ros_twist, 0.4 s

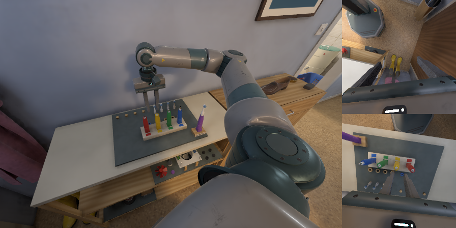R 527 -330 170, 0 0 -100, 41 91 0, 34. L 470 480 256, 0 0 -100, 0 100 0, 128. Base. Head -44 44. Camera 113 -56 603, 51 -50 -70, -70 -72 0

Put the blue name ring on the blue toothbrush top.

right_twist: {linear: {x: 0.082, y: 0.012, z: -0.179}, angular: {x: 0.00, y: 0.00, z: 0.00}}
right_gripper: {position: 0.034}
left_twist: {linear: {x: 0.001, y: 0.000, z: 0.000}, angular: {x: 0.00, y: 0.00, z: 0.00}}
left_gripper: {position: 0.128}
cmd_vel: {linear: {x: 0.000, y: 0.000}, angular: {z: 0.000}}
head: {pan: 0.00, tilt: 0.00}
